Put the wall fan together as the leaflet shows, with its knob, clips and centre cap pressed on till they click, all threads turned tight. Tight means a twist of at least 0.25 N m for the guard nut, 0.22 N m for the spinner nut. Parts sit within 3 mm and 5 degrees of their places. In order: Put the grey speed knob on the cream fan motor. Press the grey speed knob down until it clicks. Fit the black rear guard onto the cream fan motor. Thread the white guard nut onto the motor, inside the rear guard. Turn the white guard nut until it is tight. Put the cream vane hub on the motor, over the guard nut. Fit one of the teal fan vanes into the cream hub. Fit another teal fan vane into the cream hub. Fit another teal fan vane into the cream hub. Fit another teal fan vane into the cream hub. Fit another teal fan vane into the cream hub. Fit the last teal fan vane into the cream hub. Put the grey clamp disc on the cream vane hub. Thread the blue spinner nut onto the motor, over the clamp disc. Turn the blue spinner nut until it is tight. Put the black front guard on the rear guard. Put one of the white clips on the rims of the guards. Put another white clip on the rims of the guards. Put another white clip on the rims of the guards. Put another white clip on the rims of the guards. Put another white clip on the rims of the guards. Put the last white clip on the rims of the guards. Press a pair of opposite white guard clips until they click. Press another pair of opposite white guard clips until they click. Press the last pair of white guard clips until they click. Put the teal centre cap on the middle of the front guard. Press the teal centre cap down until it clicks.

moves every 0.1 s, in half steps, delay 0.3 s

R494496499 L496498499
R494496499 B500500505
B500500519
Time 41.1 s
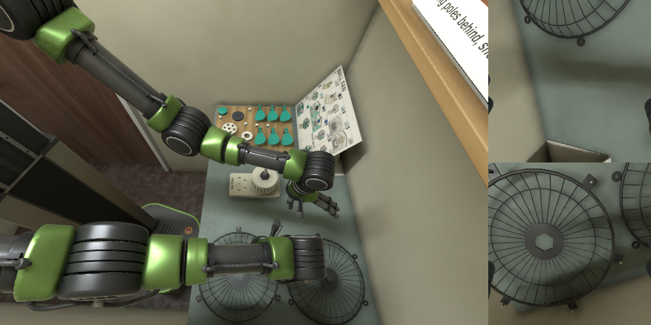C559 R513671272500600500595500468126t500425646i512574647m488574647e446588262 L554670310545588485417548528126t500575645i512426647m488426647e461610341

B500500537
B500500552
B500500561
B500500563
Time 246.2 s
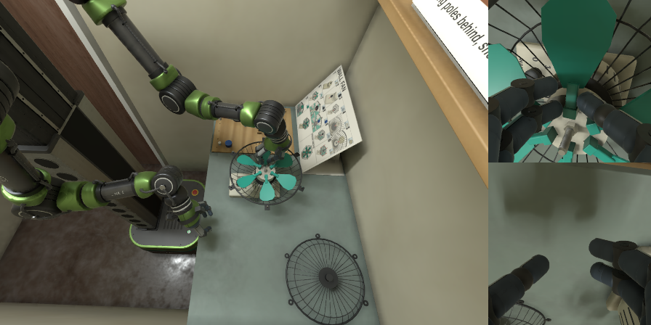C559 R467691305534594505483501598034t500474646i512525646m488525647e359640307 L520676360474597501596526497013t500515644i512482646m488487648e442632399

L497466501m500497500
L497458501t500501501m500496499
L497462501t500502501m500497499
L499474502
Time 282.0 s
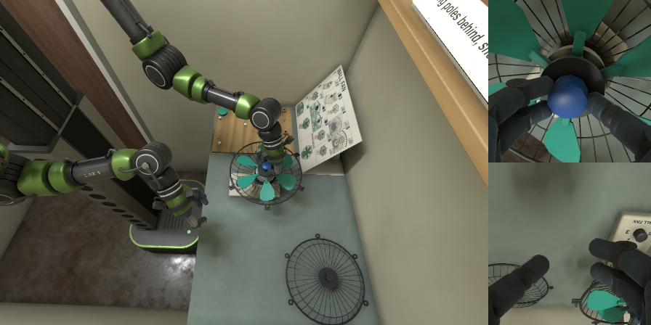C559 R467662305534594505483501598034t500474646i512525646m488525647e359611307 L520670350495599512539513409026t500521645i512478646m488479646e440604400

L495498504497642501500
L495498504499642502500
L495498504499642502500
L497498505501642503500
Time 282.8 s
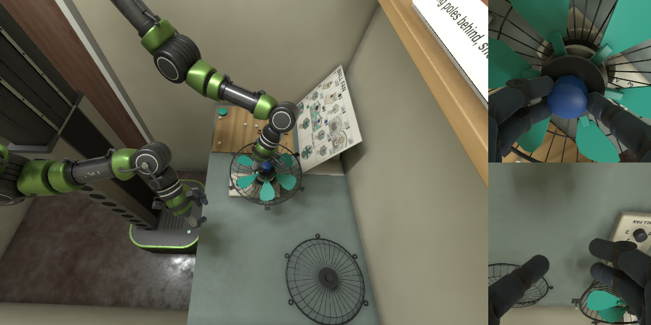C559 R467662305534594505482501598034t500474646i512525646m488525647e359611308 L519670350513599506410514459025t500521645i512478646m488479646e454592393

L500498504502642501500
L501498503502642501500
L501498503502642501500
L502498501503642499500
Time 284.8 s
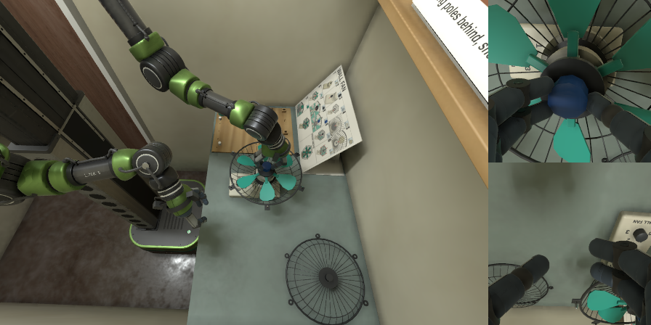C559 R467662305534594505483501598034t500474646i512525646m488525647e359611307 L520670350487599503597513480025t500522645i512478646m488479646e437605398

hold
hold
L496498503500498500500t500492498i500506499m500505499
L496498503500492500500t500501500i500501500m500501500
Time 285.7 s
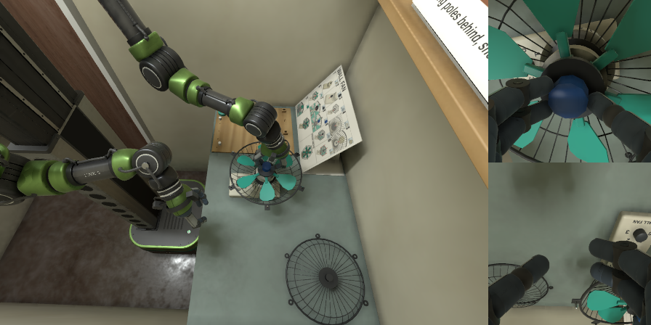C559 R467662305534594505483501598034t500474646i512525646m488525647e359611307 L520670350488599503596512476029t500524646i512477647m488478646e437605398

L500498504501364498500i500498500
L500498504501362498500
L498496504503360499500m500499500
L498496504503360499500
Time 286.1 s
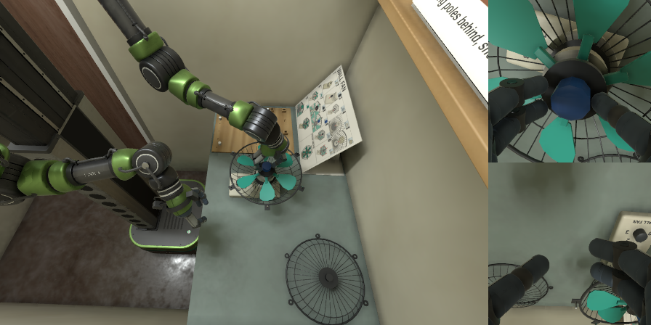C559 R467662305534594505483501598034t500474646i512525646m488525647e359611307 L520670351487599495593514533039t500529646i512473647m488473646e439603394

L498498504503360499500
L496498503503360499500
L495498504502360501500
L494496504502362501500
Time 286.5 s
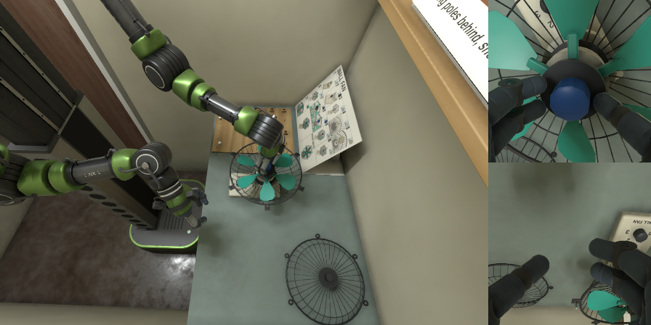C559 R467662305534594505483501598034t500474646i512525646m488525647e359611307 L520670350495599488543513589040t500529646i512472647m488472646e446597389

L494496504502362501500
L495496502502362501500
L496496503500360500500
L496498503499360502500
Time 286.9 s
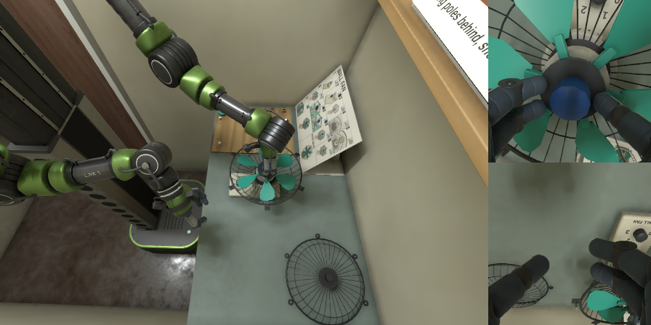C559 R467662305534594505483501598034t500474646i512525646m488525647e359611307 L520670350505599488469513594040t500529646i512472647m488472646e453590386

L495498502499360502500
L496498500499360502500
L496498500499360502500
L496498500499360502500
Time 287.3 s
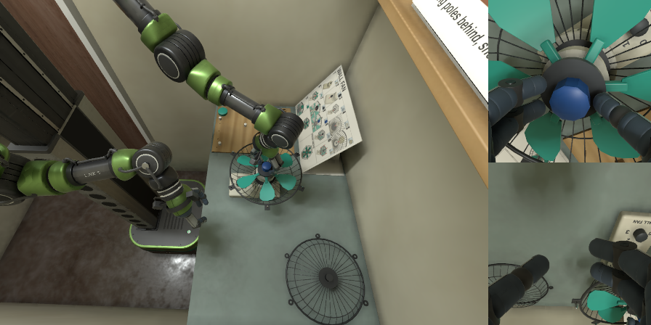C559 R467662305534594505483501598034t500474646i512525646m488525647e359611307 L520670350512599494412513546040t500529646i512472647m488472646e457587388

L497498501499360502500
L497498501499360502500
L498498499497360501500
L498498499498360499500
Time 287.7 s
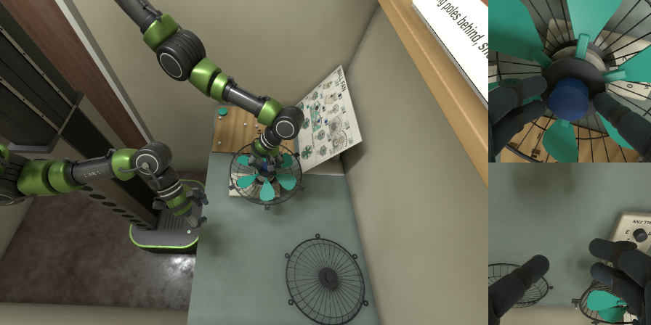C559 R467662305534594505482501598034t500474646i512525646m488525647e359611307 L520670350513599505405513471040t500529646i512472647m488472646e454592392

L498498499498360499500
L500498500498360499500
L500498500498362499500
L500498500498362499500
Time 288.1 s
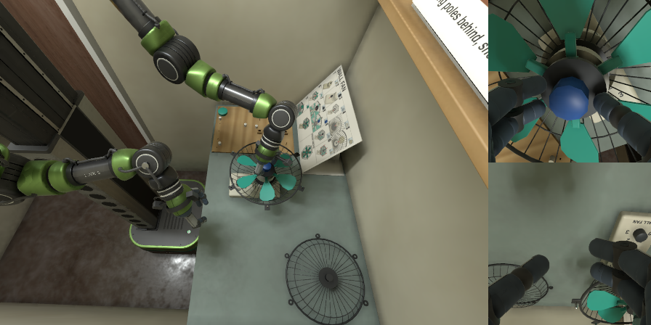C559 R467662305534594505482501598034t500474646i512525646m488525647e359611307 L520670350506599512453514413040t500529646i512472647m488472646e448599397

L500498500498364499500
L500498500497374496500
L500498500497394496500
L500498500499428497500
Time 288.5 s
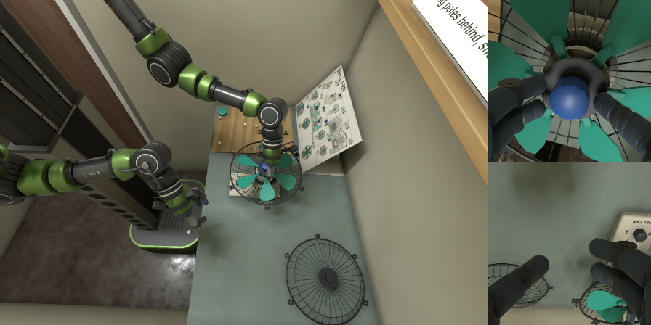C559 R467662305534594505483501598034t500474646i512525646m488525647e359611307 L520670350495599513527514405040t500529646i512472647m488472646e441604400

hold
hold
hold
hold
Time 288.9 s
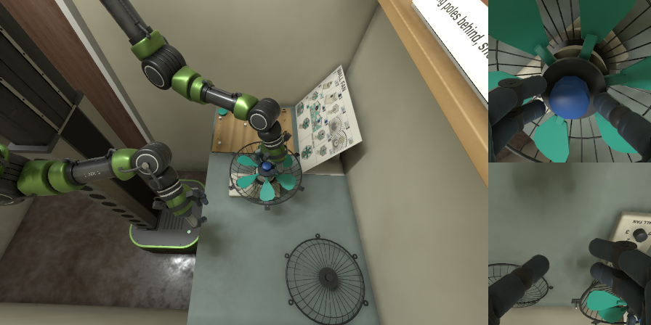C559 R467662305534594505483501598034t500474646i512525646m488525647e359611307 L520670350490599508573513433040t500529646i512472647m488472646e438605400

hold
Lt500495500i500505500m500505500
hold
Lt500495500i500505500m500505500
Lt500495500i500505500m500505500
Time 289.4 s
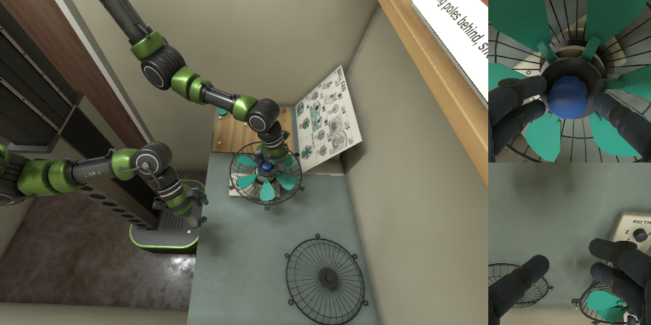C559 R467662305534594505483501598034t500474646i512525646m488525647e359611307 L520670350490599508575513436040t500529646i512472647m488472646e438605399

Lt500495500i500505500m500505500
Lt500497500i500501500m500500501
Lt500494498i500504499m500504499
Lt500489496i500509497m500508497
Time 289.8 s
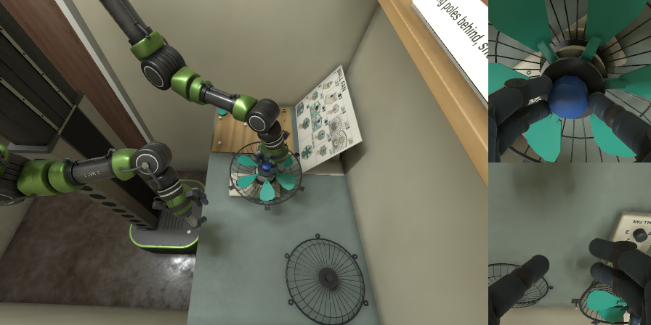C559 R467662305534594505483501598034t500474646i512525646m488525647e359611307 L520670350490599508575513435027t500522646i512478647m488478647e438605399

Lt500485494i500513496m500512496
Li500512496
L497498501498512499500t500485494i500513496m500512496
L497498501498534499500t500486495
L496498500500564500500
L496498500500596500500
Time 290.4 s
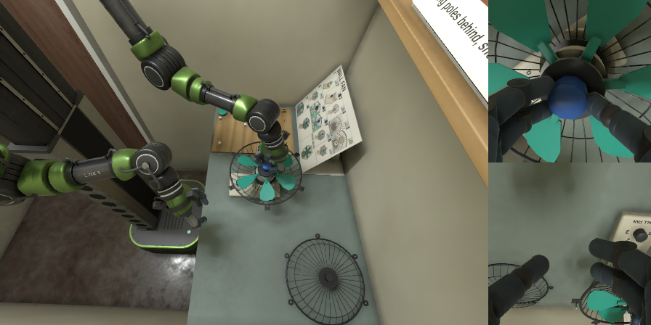C559 R467662305534594505483501598034t500474646i512525646m488525647e359611307 L520670350490599508574513435024t500520645i512479647m488479646e438605399

L496498500500620500500
L493498501498634499500
L493498501497638501500
L495498502497640501500
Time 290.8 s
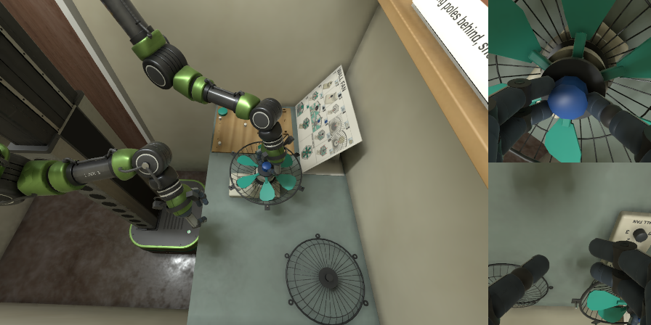C559 R467662305534594505483501598034t500474646i512525646m488525647e359611307 L520670350495599513539514409024t500521645i512479646m488480646e440604400

L495498502499640502500
L495498502499642502500
L495496504499642502500
L495496504499640502500
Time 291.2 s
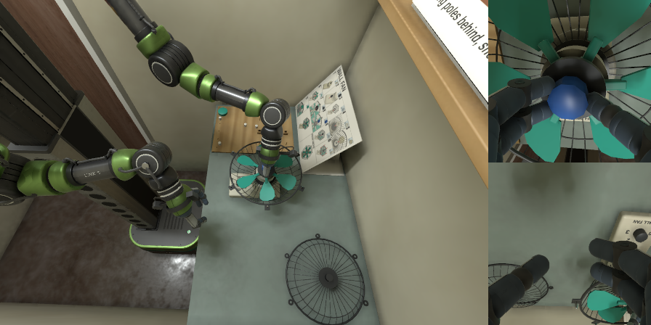C559 R467662305534594505483501598034t500474646i512525646m488525647e359611307 L520670350505599513465514407024t500521645i512479646m488480646e447600398

L495496504501640503500
L497498505501640503500
L497498505501640503500
L497496505502640501500
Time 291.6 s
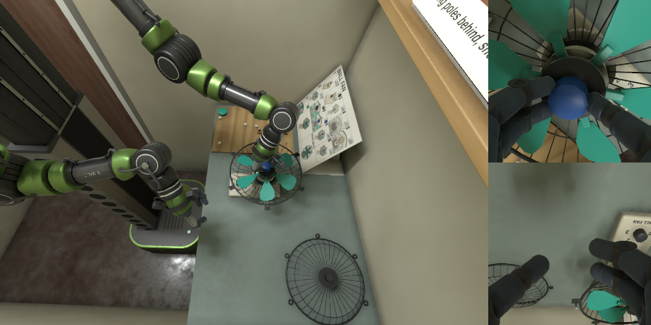C559 R467662305534594505483501598034t500474646i512525646m488525647e359611307 L519670350512599505410514459024t500521645i512479646m488480646e453593393

L498496504502640501500
L500496504502642501500
L500498504503642499500
L500498504503642499500
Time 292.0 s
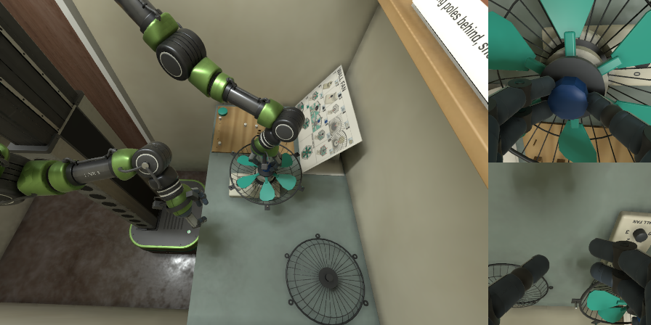C559 R467662305534594505482501598034t500474646i512525646m488525647e359611307 L519670350512599495407513533024t500521645i512479646m488480646e457588388

L501498503503640499500
L501498503503642499500
L502498501502642496500
L502496501502642496500
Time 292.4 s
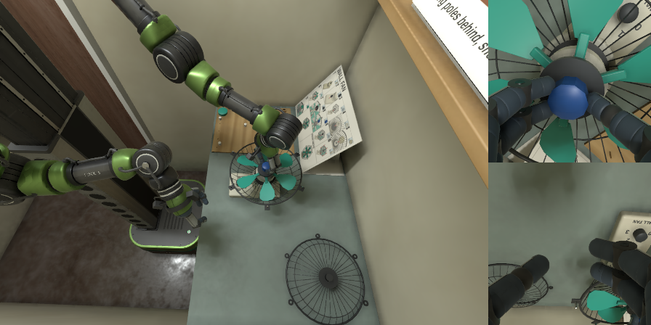C559 R467662305534594505482501598034t500474646i512525646m488525647e359611307 L520670351505599488457513589024t500521645i512479646m488480646e454589387

L500496500502642496500
L500498500502642496500
L501498498500642496500
L501498498500642496500
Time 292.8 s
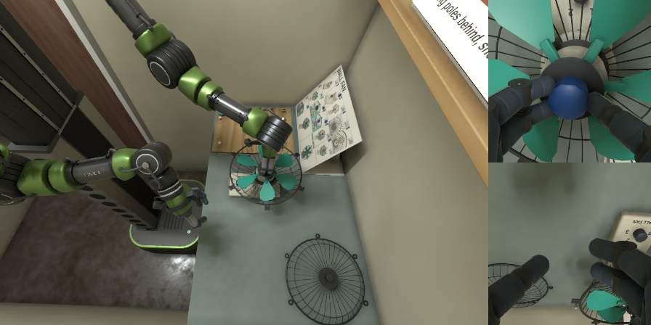C559 R467662305534594505482501598034t500474646i512525646m488525647e359611307 L520670351495599487531514594024t500521645i512480646m488480646e447596389

L499498497499642497500
L499498497499642497500
L499498497499632497500
L499498497497618496500
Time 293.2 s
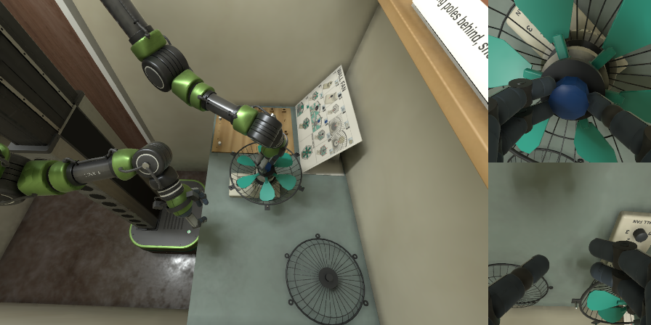C559 R467662305534594505483501598034t500474646i512525646m488525647e359611307 L520670350487599494588514545024t500522645i512480646m488480646e440602394

L498498499497590496500
L498496499497556496500
hold
hold
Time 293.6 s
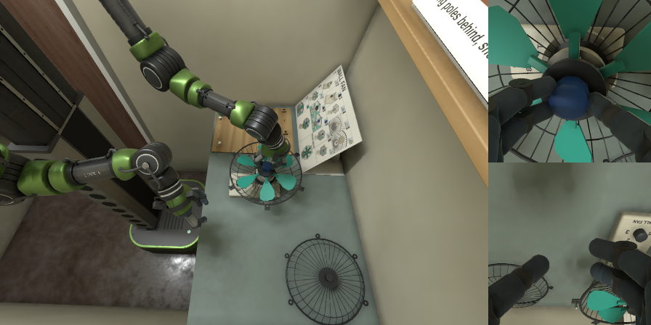C559 R467662305534594505483501598034t500474646i512525646m488525647e359611307 L520670350486599503597514480024t500522645i512480646m488480646e437605397

hold
hold
L499498502498498499500t500488496i500509497m500507498
L499498502498492499500t500496499i500503499m500503499
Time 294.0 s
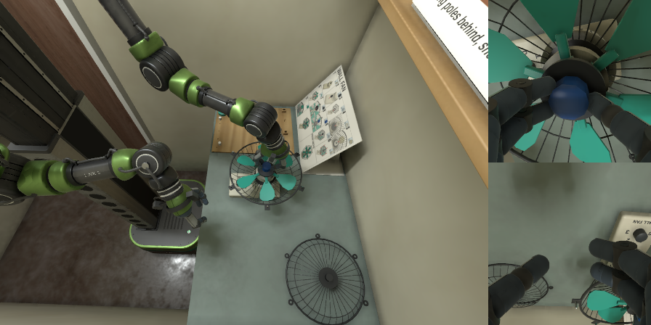C559 R467662305534594505483501598034t500474646i512525646m488525647e359611307 L520670350488599504594513469024t500522645i512480646m488480646e437605398

L499498502500474500500t500501500i500499500m500499500
L499498502500450500500t500502500i500498500m500498500
L498498504500418500500t500503500i500497500m500497500
L498498504500390500500t500504500i500496500m500496500
L497498505501372498500t500506500i500495500m500495500
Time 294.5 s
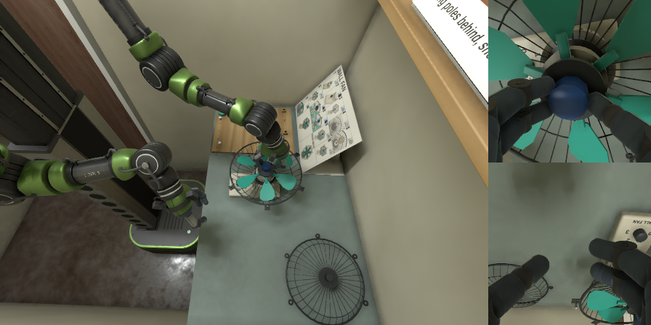C559 R467662305534594505483501598034t500474646i512525646m488525647e359611307 L520670350487599503596513476027t500523645i512479647m488479646e437605398

L497498505501364498500t500505500i500496500
L498498504501360498500t500502500
L498496504501360498500
L498496504503360499500t500499500m500499500
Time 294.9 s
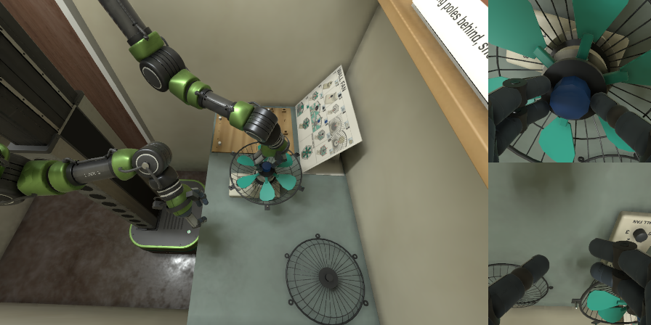C559 R467662305534594505483501598034t500474646i512525646m488525647e359611307 L520670350487599495593514533037t500529645i512474647m488474646e439603394

L497498505503360499500
L496498503502360501500
L495498504502360501500
L496496503502362501500
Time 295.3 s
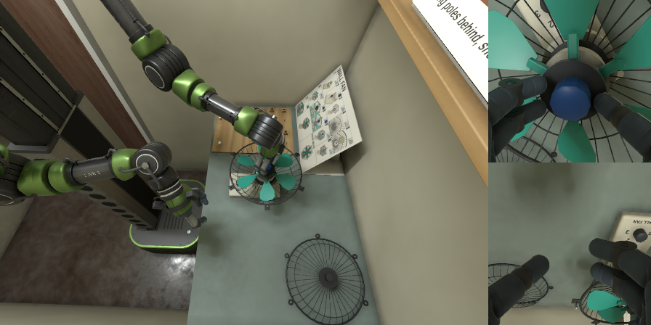C559 R467662305534594505483501598034t500474646i512525646m488525647e359611307 L520670350495599488543514589040t500530645i512472647m488472646e446597389

L494496504502362501500
L495496502502362501500
L495496502502360501500
L496498503501360503500
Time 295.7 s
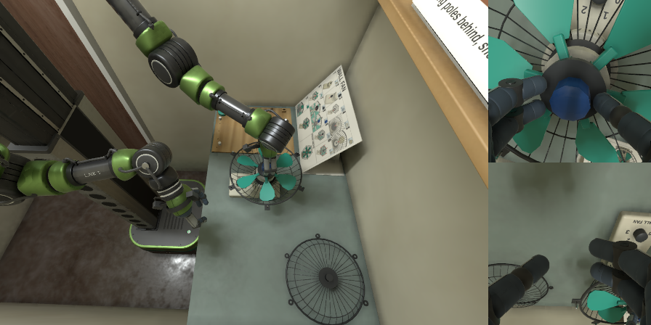C559 R467662305534594505483501598034t500474646i512525646m488525647e359611307 L520670350505599487469513594040t500529645i512472647m488472646e453590386

L495498502499360502500
L496498503499360502500
L496496500499360502500
L496498500499360502500
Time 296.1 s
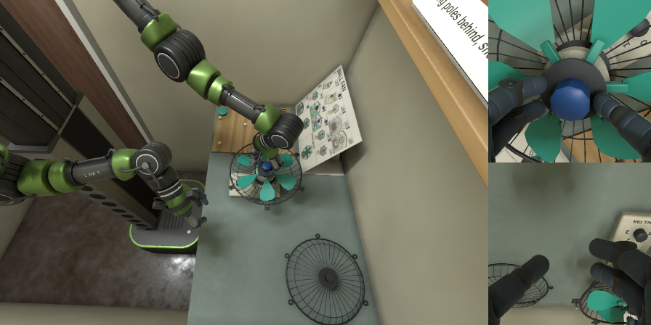C559 R467662305534594505483501598034t500474646i512525646m488525647e359611307 L519670350512599495412513546040t500529645i512472647m488472646e457587387

L497498501499360502500
L497498501497360501500
L498498499498360499500
L498498499498360499500
